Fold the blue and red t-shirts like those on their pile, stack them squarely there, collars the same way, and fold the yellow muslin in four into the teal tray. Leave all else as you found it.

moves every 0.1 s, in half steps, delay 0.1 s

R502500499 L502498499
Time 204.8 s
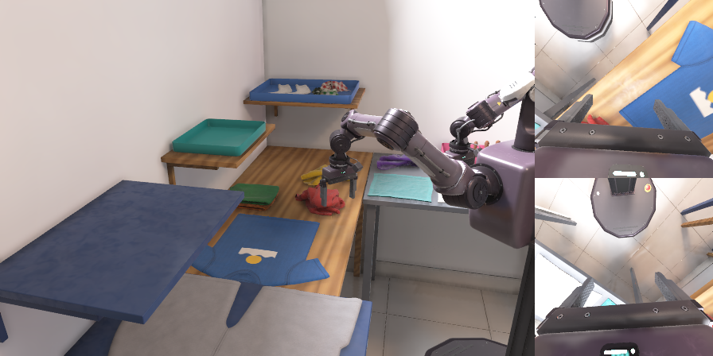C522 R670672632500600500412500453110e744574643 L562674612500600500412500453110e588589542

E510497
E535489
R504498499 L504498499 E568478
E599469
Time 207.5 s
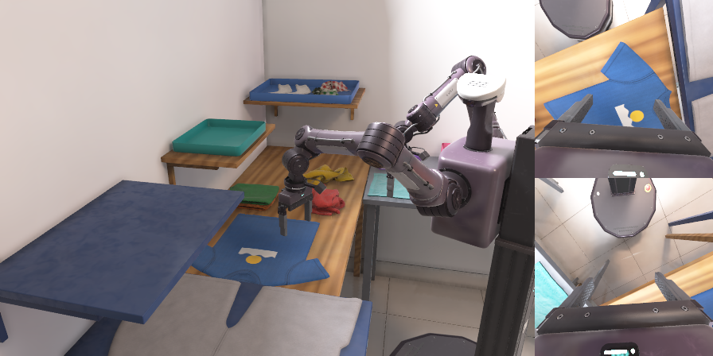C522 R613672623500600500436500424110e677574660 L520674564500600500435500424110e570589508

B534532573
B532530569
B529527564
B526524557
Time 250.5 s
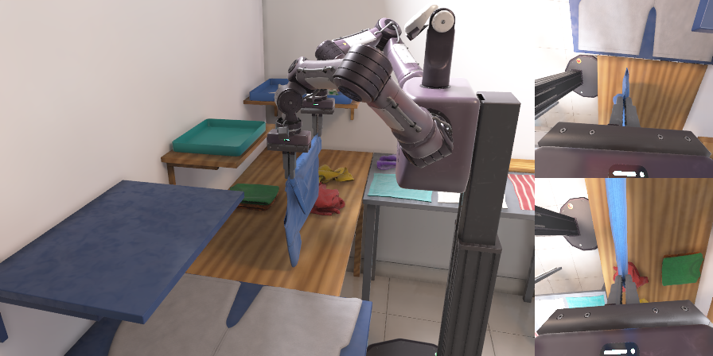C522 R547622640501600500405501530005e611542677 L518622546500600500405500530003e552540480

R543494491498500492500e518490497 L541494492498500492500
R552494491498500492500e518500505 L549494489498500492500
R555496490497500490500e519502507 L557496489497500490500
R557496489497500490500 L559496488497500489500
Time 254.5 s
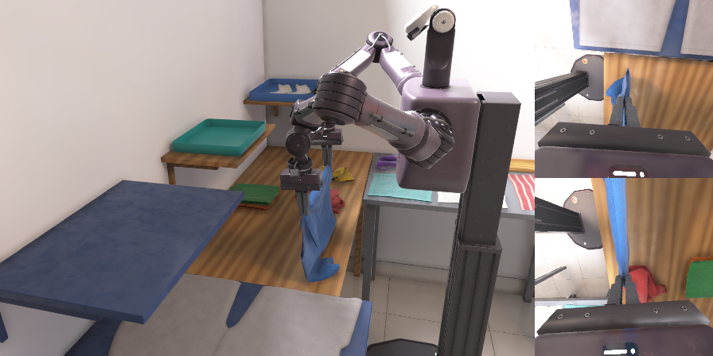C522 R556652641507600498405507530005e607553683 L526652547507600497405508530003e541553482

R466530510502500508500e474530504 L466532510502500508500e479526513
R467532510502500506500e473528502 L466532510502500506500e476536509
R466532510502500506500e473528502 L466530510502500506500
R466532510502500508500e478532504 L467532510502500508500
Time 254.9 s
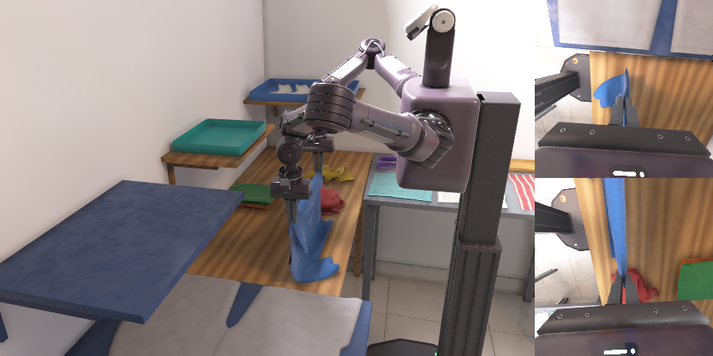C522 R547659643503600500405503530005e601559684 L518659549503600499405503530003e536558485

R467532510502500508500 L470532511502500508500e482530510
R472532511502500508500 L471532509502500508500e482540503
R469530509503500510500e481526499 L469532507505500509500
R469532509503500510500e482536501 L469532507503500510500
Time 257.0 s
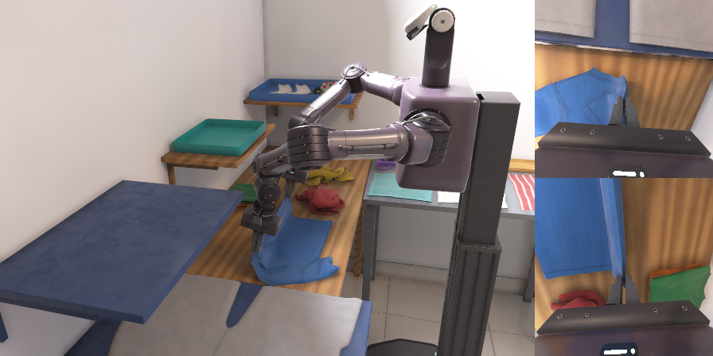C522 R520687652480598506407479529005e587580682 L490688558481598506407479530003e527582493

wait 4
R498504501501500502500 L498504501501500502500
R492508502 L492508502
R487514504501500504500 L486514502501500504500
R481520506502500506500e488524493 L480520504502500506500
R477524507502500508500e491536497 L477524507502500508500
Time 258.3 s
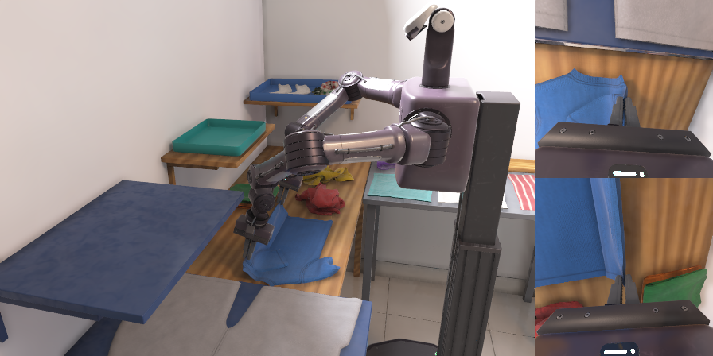C522 R512695654474596508408473529005e585588680 L482696561474596508408473529003e525587497

R473526508502500508500 L471526507502500508500
R473528508502500508500 L471528507502500508500
R475528508502500508500 L473526508502500508500e499538517
R477524507502500508500 L477524507502498508500e500536515
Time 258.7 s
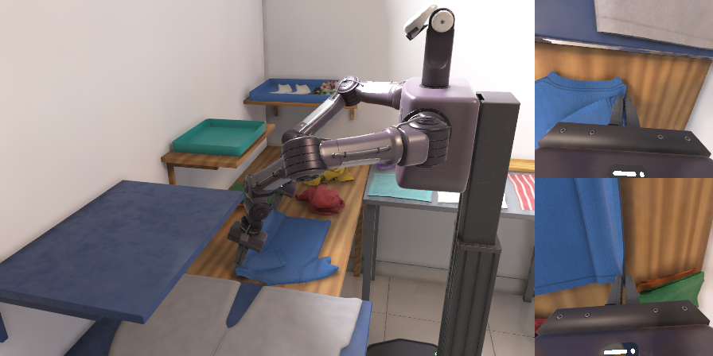C522 R505702656469595510410467528005e582592678 L476702563469595510410467529003e525592501

R481520508502500506500 L481520506502498508500e500526515
R485514505502500506500 L485514505
R490510503 L490508503501500504500
L496502501
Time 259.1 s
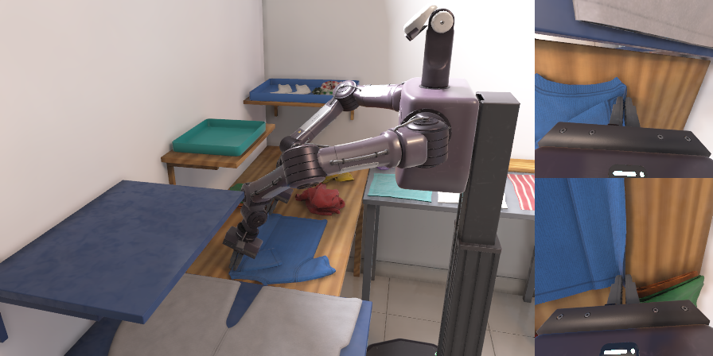C522 R500707658465593511411463528005e580596675 L471707564465593511411463528003e525597503

hold
R502498499
hold
R502498499500500500522 L502498499500500500524
hold
R502498499
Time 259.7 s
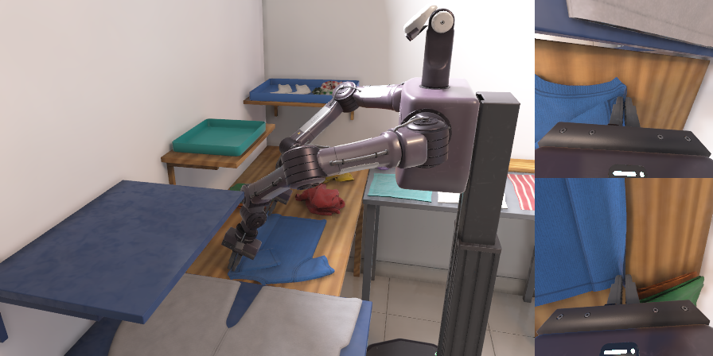C522 R500708658464593511411463528005e579597675 L470707564464593511412462528003e525598503

hold
hold
hold
hold
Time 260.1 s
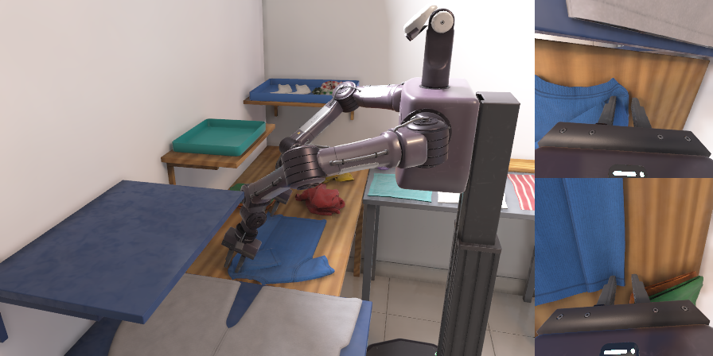C522 R500707658464593511411463528027e579596675 L470707564464593511412462527027e525598503

hold
R506490498 L505488496
R508476498 L507476496
R511460497 L511462497500502500500
R520452496500502500509 L519454494499502498509
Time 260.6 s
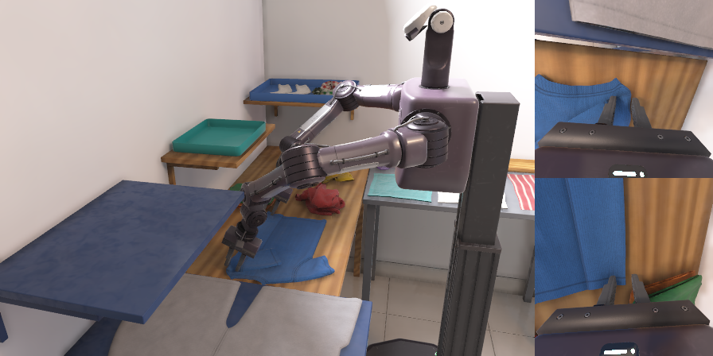C522 R500705658464593511411463528027e580595676 L471705564464593511412462527027e525596502

R531450491499502496500 L531450491498500494500
R542452487497500490500 L542452485497500490500
R554456484497500489500 L553454482497500489500
R561460480496500487500 L561458480496500487500e504472480
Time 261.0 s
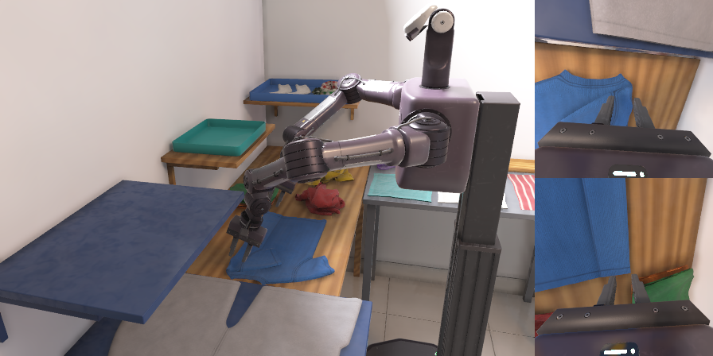C522 R506695656467594510410466529027e585589680 L477695562468594510410466529036e525590496

R568464477496500487500 L566464478495500485500
R571470479496500487500 L570472477495500485500
R571480479495500485500 L571480479496500487500
R566486478495500485500 L569484479496500487500e506486486
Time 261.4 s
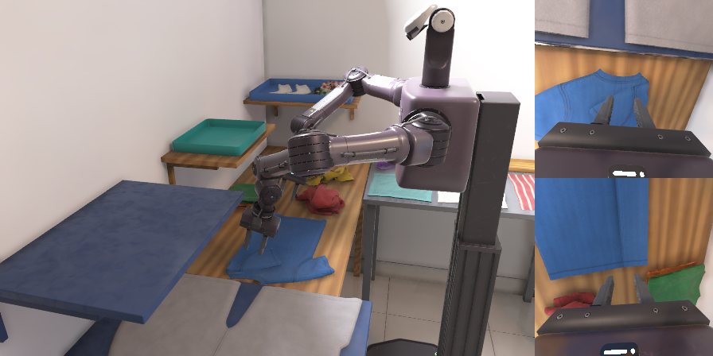C522 R521687652477597507408475529036e591584684 L491687558478597507407477530036e527585490

R568490477495500485500 L568490477495500485500
R568490477496500487500e515490508 L568490477495500485500
R571492479496500487500e515490508 L570492477496500487500
R571494479495500485500e512496507 L571492479496500487500
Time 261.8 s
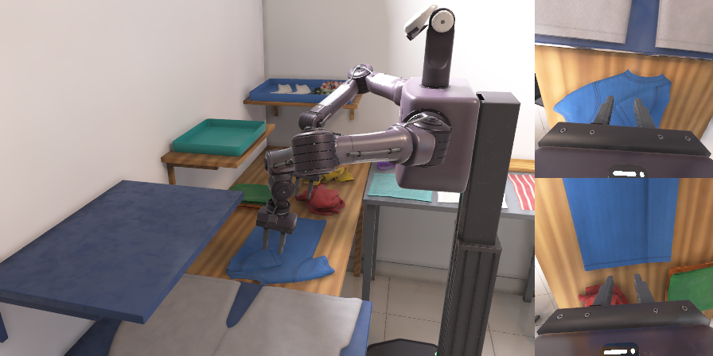C522 R535685647487599504406486530036e595582687 L506685553488599504405487530036e529583485

R566496478496500487500e512498507 L566494478494500487500
R557496481497500489500 L557496483495500489500
R544498487497500490500 L544498487497500490500
R531498491498500494500 L530500489498500492500
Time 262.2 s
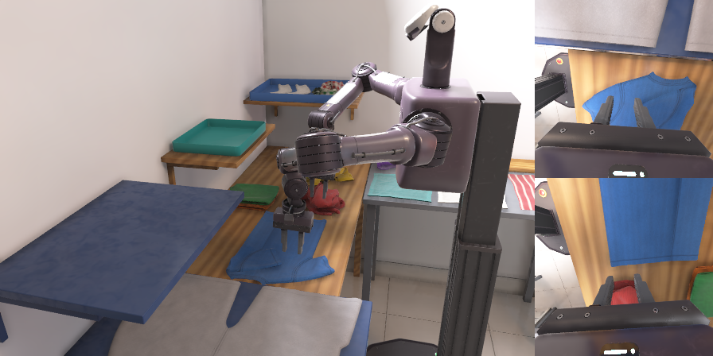C522 R549684643497600501405497530036e599581688 L520683548497600501405497530036e531582482

R517500495 L517500493
hold
hold
hold
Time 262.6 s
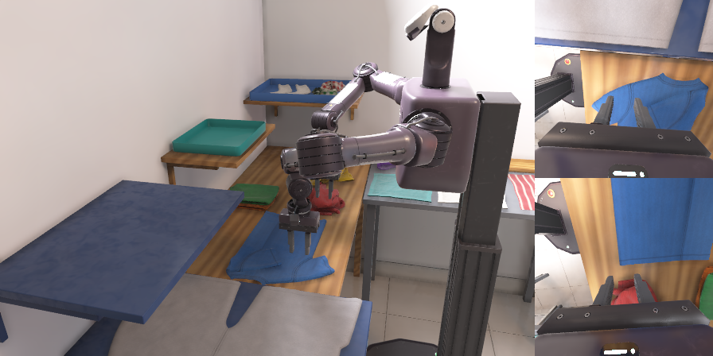C522 R553684642499600500405499530036e600581689 L524683547500600500405500530036e531583481

R501500498499500498492 L510502505500500500492
R501504498 L522504512
R501510498 L533510519
R501514496 L540514523
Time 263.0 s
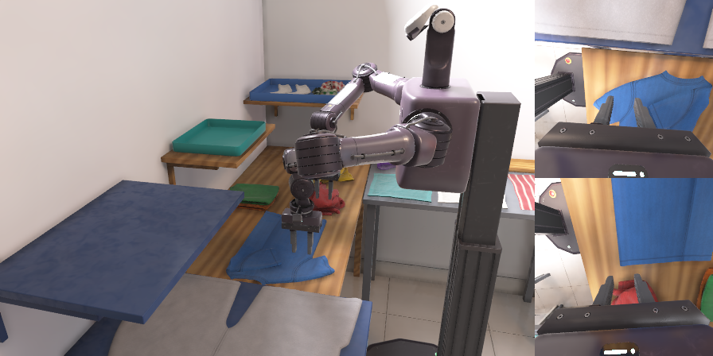C522 R553685641500600500405500530032e599582689 L526684549500600500405500530036e530583482

R499518496 L547520525
R501524496 L550526527
R501530496 L547532525
R499532496 L542534523e487520539
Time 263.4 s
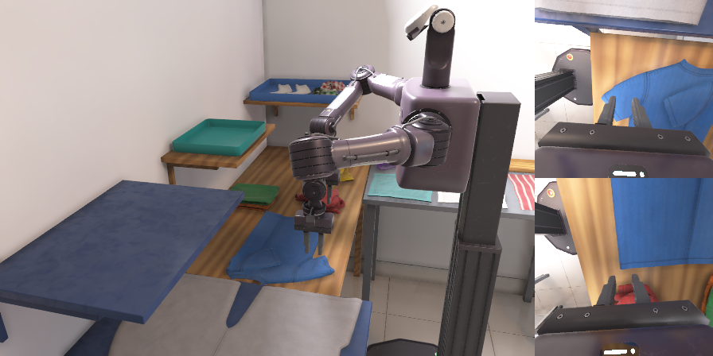C522 R553690640500600500405500530028e597584688 L536690555500600500405501530028e528587489

R501536498 L537536520
R501538498 L534538517502500501500
R504540499 L529540512
R503540497 L524542510
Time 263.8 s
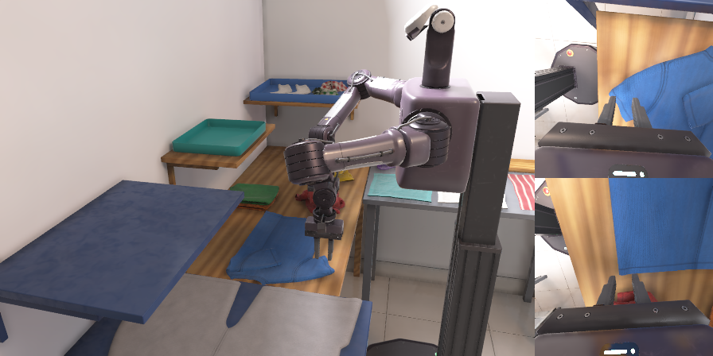C522 R553698640500600500405500530028e594588687 L544698559500600500405500530028e525592496

R501540498 L518542505
R500540500 L514540504
R501532498 L509532502
R501522498 L506522500
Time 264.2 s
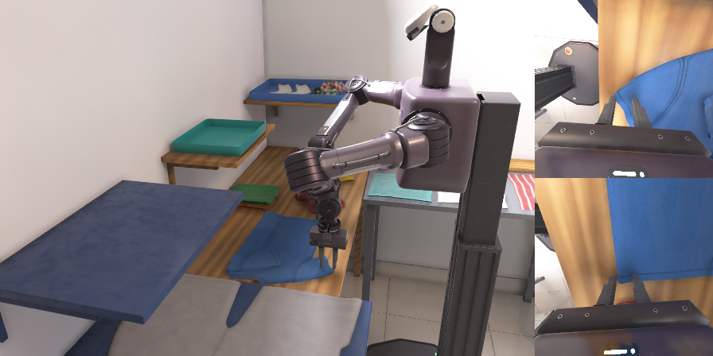C522 R553707640500600500405500530028e592593685 L547707561500600500405500530028e525599500

R502510499 L504510499
hold
hold
hold
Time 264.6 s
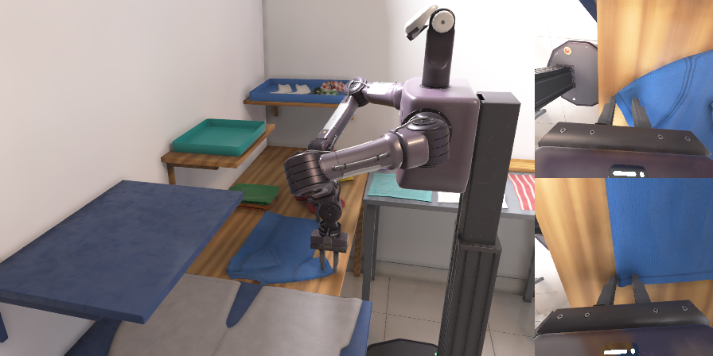C522 R553709640500600500405500530028e591594685 L548709561500600500405500530028e526601501

hold
R501500498 L499502498
R501502498 L499504498
L502504499
R502500499 L502504499
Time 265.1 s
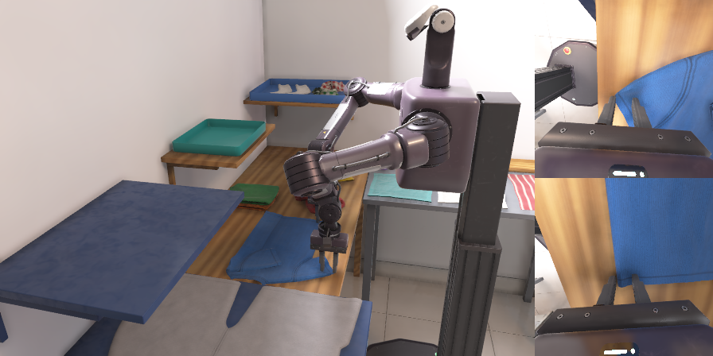C522 R553710640500600500405500530028e591595685 L548710561500600500405500530028e526601501

R502502499 L502506499
L502506499
R502502499
R502504499499498498490 L502506499500500500490
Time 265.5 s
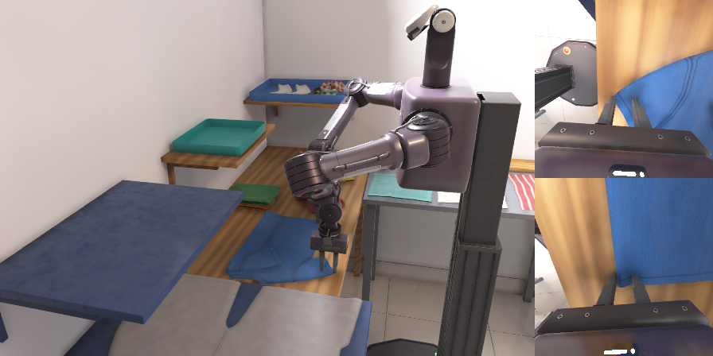C522 R553710640500600500405500530028e591595684 L548710561500600500405500530028e526602501

R498502501 L500504500
R496502501500500500500 L496504501
hold
R500502500500500500491
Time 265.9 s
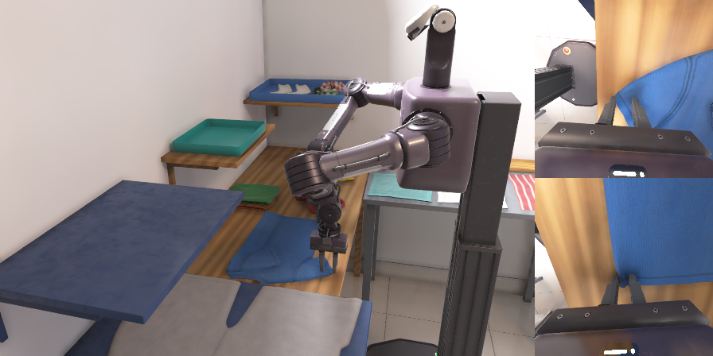C522 R552710640500600500405500530018e591595684 L547710561500600500405500530020e526602502

R498502501 L498504499500500500491
R498502501 L496504499
R498502501
R498504501500500500495 L498506499500500500495
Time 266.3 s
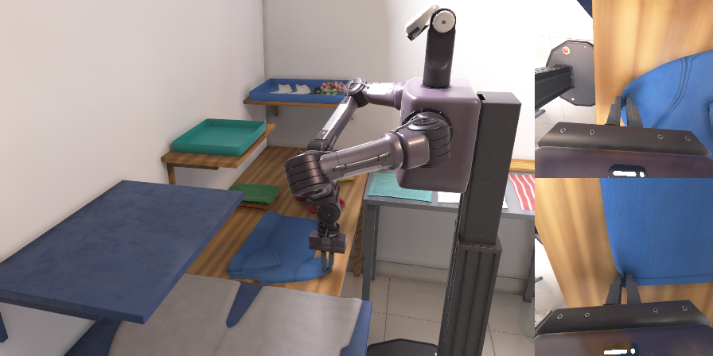C522 R552710640500600500404500530008e591595684 L547710561500600500405500530009e526602502

R496502499 L496506499500500500495
R496502499 L494504500
hold
hold
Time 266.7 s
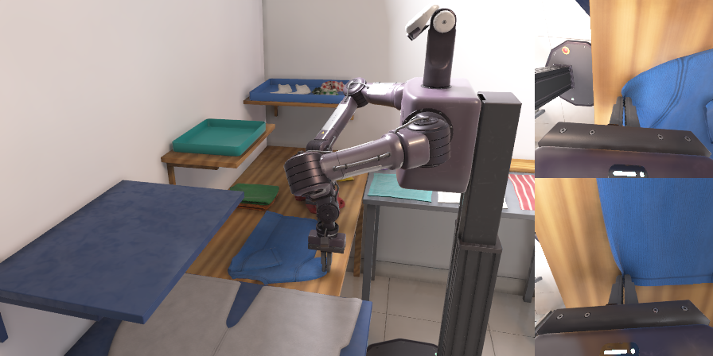C522 R551710641500600500404500530003e590595684 L546710562500600501405500530003e526602502

R500502500500502500490
hold
hold
L499506498
hold
L499504498
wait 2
R500500500 L499498498
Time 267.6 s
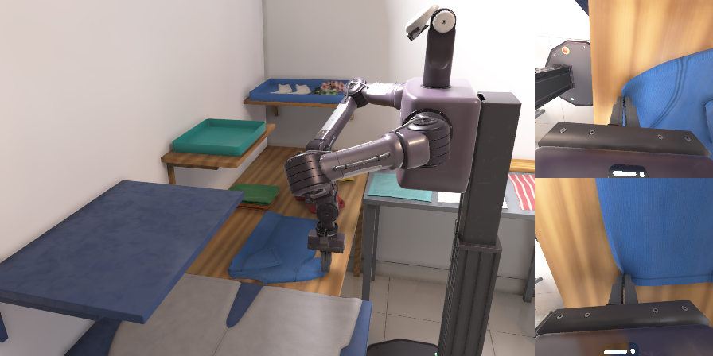C522 R551710641500600500405500530002e590595684 L546710562500600501405500530003e526602502

R500496500 L498488499
R500492500 L496476501501498502500
R500488500 L496464501501498504500
R498484501500498500500 L492458500499500504500
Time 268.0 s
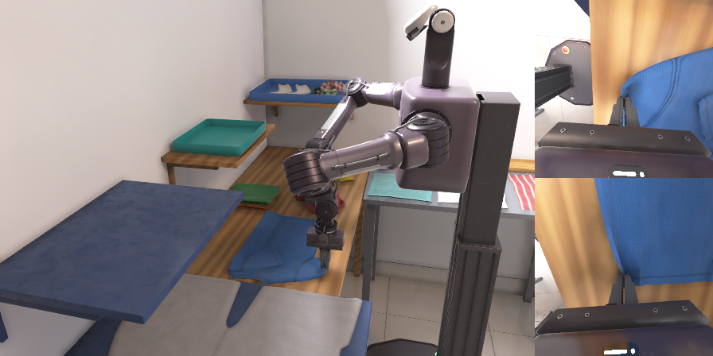C522 R550709641500600500405500530002e590594684 L545707562499600501404499530003e525600501

R496480499 L489456503499500504500
R494482500 L485458505502500506500
R492484502 L480460504
R492484502 L476460505501500504500e499472498
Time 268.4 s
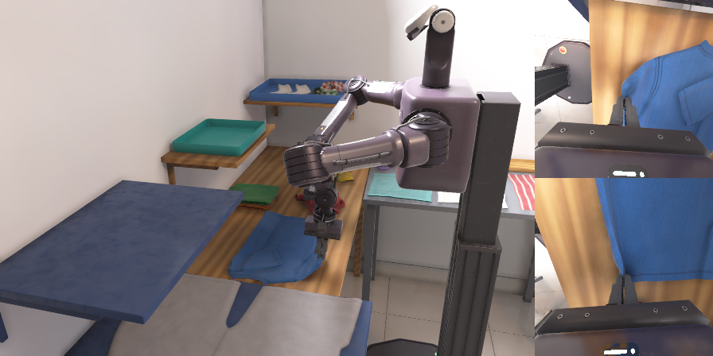C522 R549706641500600500404500530002e591593684 L541697563495600501405495530003e525595500

R490484503 L473462508501500504500e499468502
R487486504 L468464512501500504500e498476501
R486486502 L464468511502500506500e498480501
R486488502 L463474509e500484500
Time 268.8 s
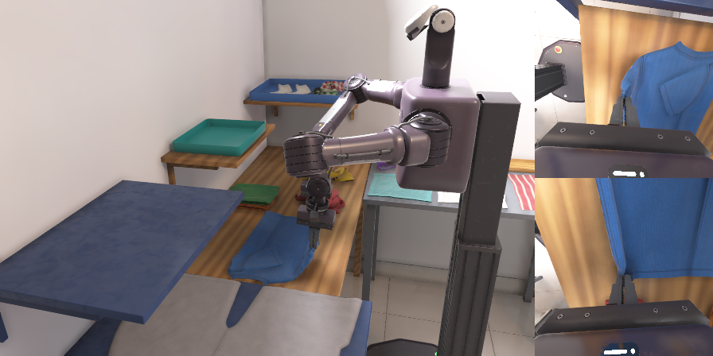C522 R546703642500600500404500530002e591591684 L535689565493600502405492530003e525589499

R487490504 L461476510501500504500
R487492504 L459480510501500504500
R484490503 L460480512502500506500
R482492503 L458484513502500506500
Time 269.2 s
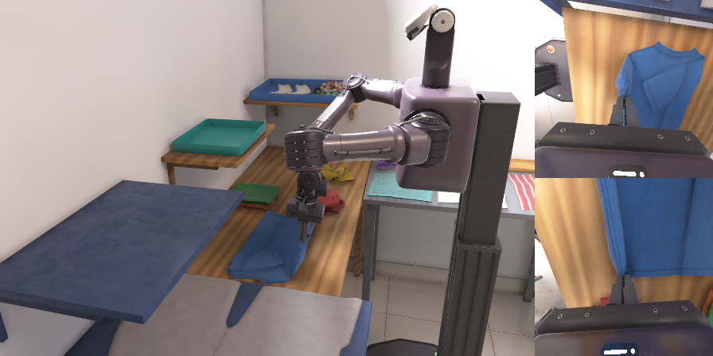C522 R543701643500600500404500530002e590590684 L526685568490599503405489529003e525586499

R483494505 L458486513501500504500
R483494505 L456490513501500504500
R483496505 L456494513502500506500
R483498505 L455500511502500506500
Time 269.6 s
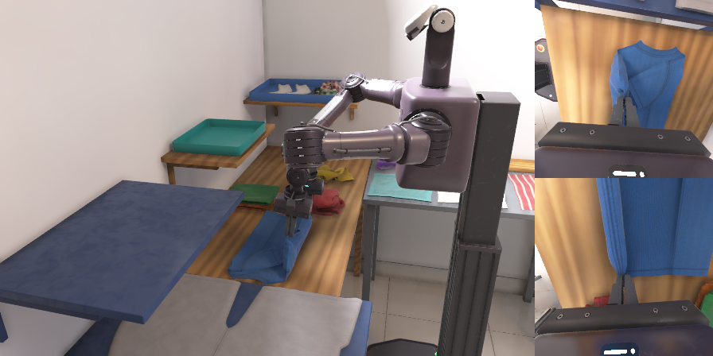C522 R538699644500600500404500530002e588589683 L516682571486599504405486529003e525584500

R485500505 L455504511502500506500
R485502505 L455508511e498498520
R485502505 L456508513501500504500
R485502505 L458508515502500506500
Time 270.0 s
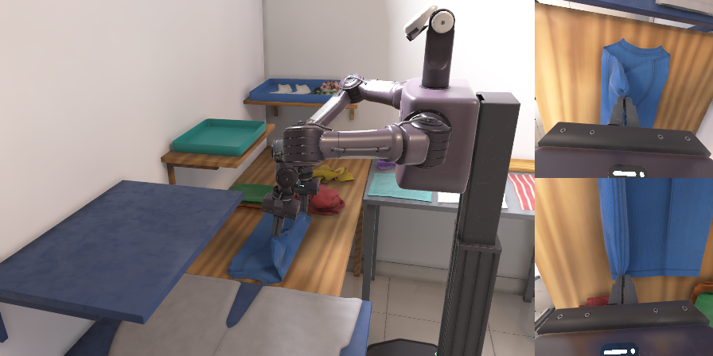C522 R534700646500600500404500530002e586590681 L505684574483599505406483529003e524584503

R484502503 L461512510502500506500
R484506503 L461520510502500506500
R485506505 L461524510502500506500
R489508503 L464528511502500506500
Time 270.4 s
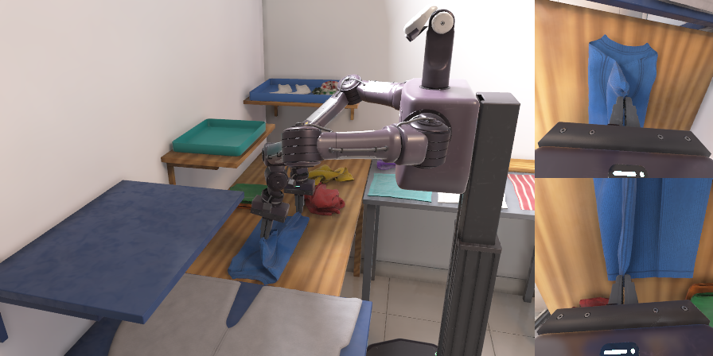C522 R530701647500600500404500530002e584591680 L496687577480598506407479529003e524586507

R489512503 L467532510
R490512503 L475534508503500503500
R494512502 L480536504504500505500
R496512501 L484538503502500506500
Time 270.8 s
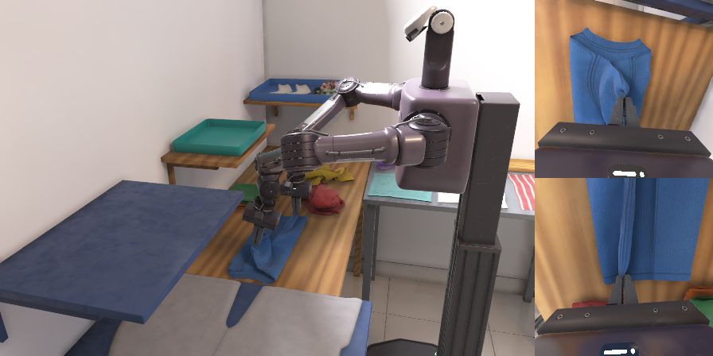C522 R528704648500600500404500530002e582592678 L489695579477597507407476529003e523591511

R496514499 L486540502502500506500
R496514501 L490538503502500506500e502520520
R498512501 L492534500502500506500
R499508498 L496526501
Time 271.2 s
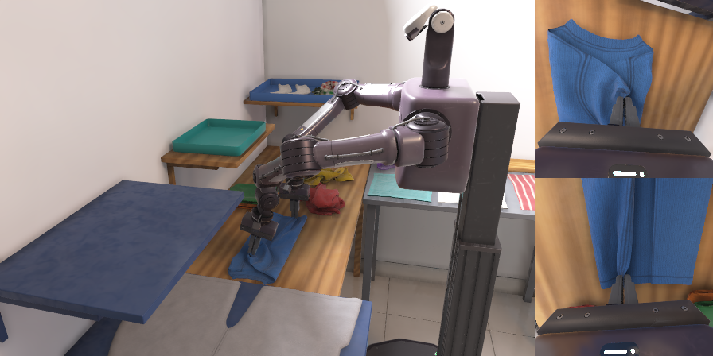C522 R526707648500600500404500530002e581594676 L486703580473596508408472528003e524596513

R501506498 L499518498
L501508498
hold
hold
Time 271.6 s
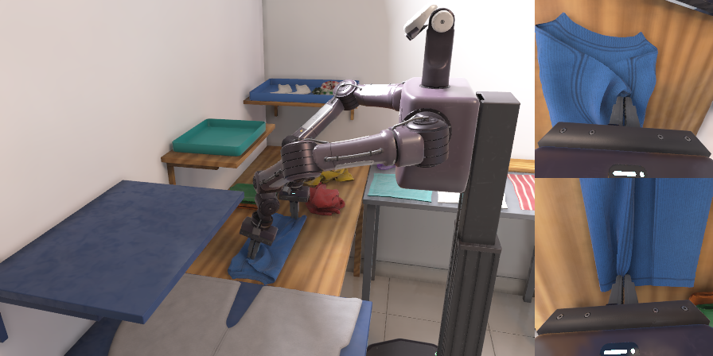C522 R526708648500600500404500530002e580595676 L486707580472596508409471528003e524598515

hold
R510498499502500499500 L508498498501500502500
R514498498 L514496498
R512498498
R506498498500502500500
